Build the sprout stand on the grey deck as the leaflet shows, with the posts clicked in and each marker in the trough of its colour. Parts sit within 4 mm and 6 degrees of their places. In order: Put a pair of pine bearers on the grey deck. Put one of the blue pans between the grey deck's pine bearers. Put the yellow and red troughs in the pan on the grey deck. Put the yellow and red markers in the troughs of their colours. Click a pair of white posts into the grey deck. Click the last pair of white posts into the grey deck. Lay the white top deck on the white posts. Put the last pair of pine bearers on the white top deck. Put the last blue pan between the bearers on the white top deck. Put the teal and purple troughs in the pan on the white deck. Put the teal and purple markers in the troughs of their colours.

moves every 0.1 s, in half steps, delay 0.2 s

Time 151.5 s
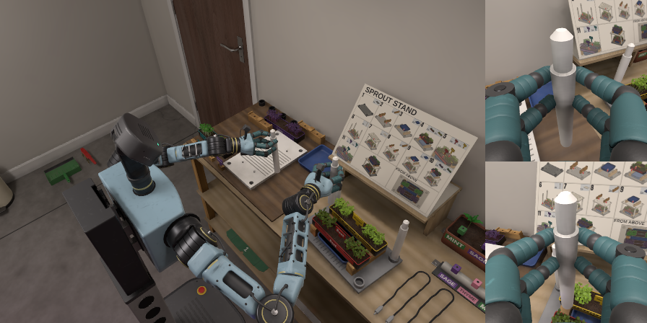C544 R547723458561522576578501438017t519484629i519517631m481516631r481485630e491727348 L501741518596519520520500402016t519513630i519481631m481482631r481514630e383762537

Lt500465477m500552446 B476441500
B477445500
B479449500
B481454500
B483460500
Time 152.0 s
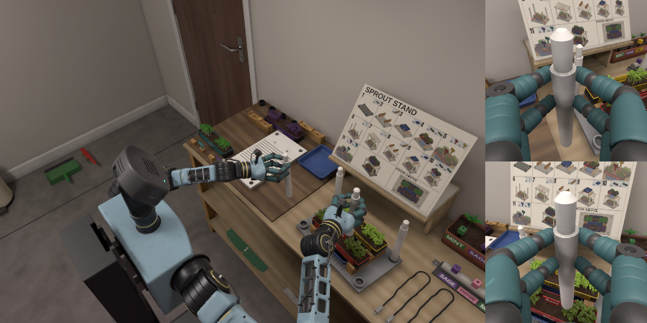C544 R557723423561522576578501438017t519484629i519517630m481516631r481485630e501728309 L511741483596520520520500402016t519513630i519481631m481482631r481514630e393762498

B486466500
B489472500
B491478500
B494485500
B497492500
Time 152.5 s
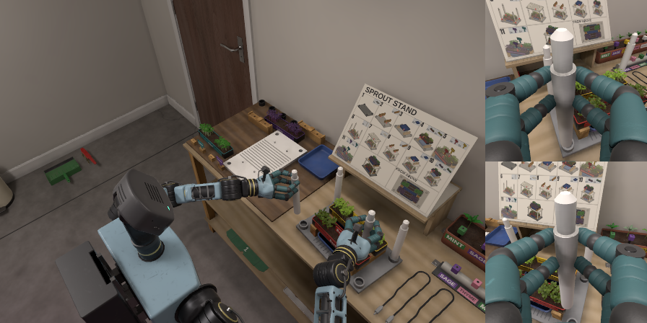C544 R562723405561522576578501438017t519484629i519517630m481516631r481485630e506728292 L516741465596520520520500402016t519513630i519481631m481482631r481514630e398762480

hold
hold
hold
hold
hold
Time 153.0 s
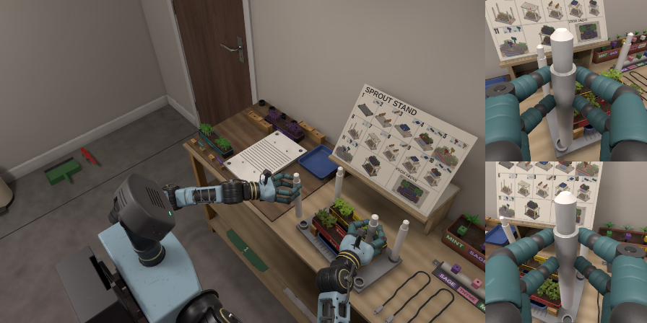C544 R562723403561522576578500438017t519484629i519517630m481516631r481485630e507728290 L516741464596520520520500402016t519513630i519481631m481482631r481514630e399762478

hold
hold
hold
R496518500 L510520508500500502500
R496542500 L526542515502500506500
R496574500i499451445m499450449r499549455 L537556519502500508500i500553446m500551445
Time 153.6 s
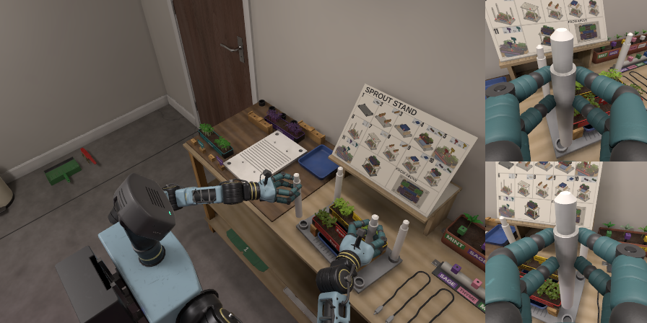C544 R562723403561522576578500438017t519484629i519517630m481516631r481485630e507728289 L517741463596520520520500402016t519513630i519481631m481482631r481514630e399763478

R498594502i499451445m499450449r499549455 L535556519
R496604502i499451445m499450449r499549455 L522538513502498504500
R496602500i499451445m499450449r499549455
R494584500498498500500i499451445m499450449r499549455
R496564500i499451445m499450449r499549455 L496500500500500500500
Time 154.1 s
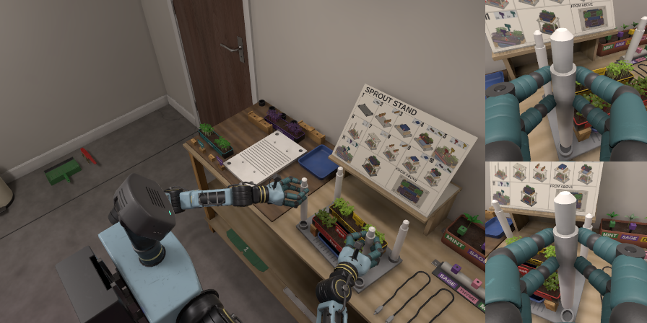C544 R562740404561522577578501438017t519484629i519516630m481516630r481485630e505732289 L523751466595523521521502402016t519513630i519481631m481482631r481514630e401764476

R496538500i499451445m499450449r499549455
Ri499451445m499450449r499549455
Ri499451445m499450449r499549455 L498498500
Ri499451445m499450449r499549455
Ri499451445m499450449r499549455 Lt500466478
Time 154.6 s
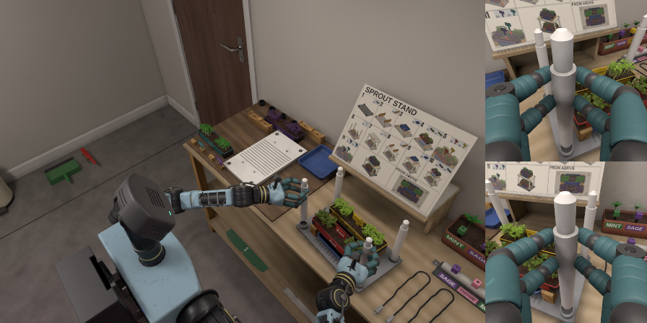C544 R562751404560523577579500439017t519484629i519516630m481516630r481485630e502740289 L523751467595523521521503402016t519513630i519481631m481482631r481514630e402764476

Ri499451445m499450449r499549455
R496510500i499451445m499450449r499549455e500504502 L496508500
R498528498502502502500i499451445m499450449r499549455e494518504 L496528502
R498542498i499451445m499450449r499549455e490528504 L496542502
R498542498i499451445m499450449r499549455 L496542500
R496536500i499451445m499450449r499549455 L496536500
R496530498i499451445m499450449r499549455 L498530500e492504498
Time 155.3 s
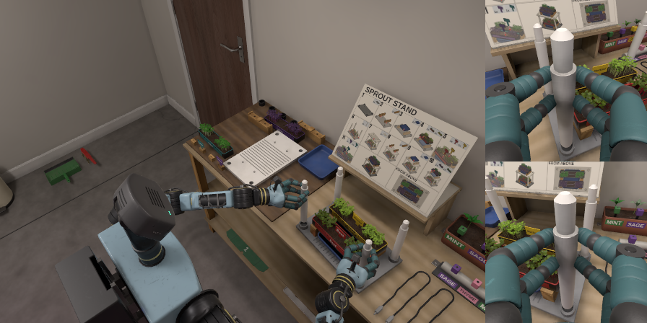C544 R562755403560523577578501438017t519484629i519516630m481516630r481485630e501743290 L523756467595523521521503402016t519513630i519481631m481482631r481514630e400766475

R496522500t500535478i499451445m499450449r499549456 L498522500e496502500
Ri499451445m499450449r499549456 L498512500e498500500
Ri499451445m499450449r499549455 L496504500
Ri499451445m499450449r499549455
Ri499451445m499450449r499549455
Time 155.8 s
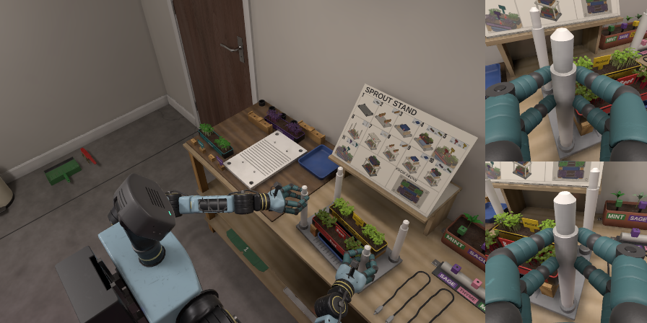C544 R562761403560522577578501438017t519483630i519516630m481516630r481485630e500746290 L523761467595523521521503402016t519513630i519481631m481482631r481514630e399767474

Ri499451445m499450449r499549455
R498500500i499451445m499450449r499549455 L498500500
R498506500i499451445m499450449r499549455 L498506500
R498512498i499451445m499450449r499549455 L498514500
R496512498i499451445m499450449r499549456 L498522500
Ri499451445m499450449r499549456 L496526500
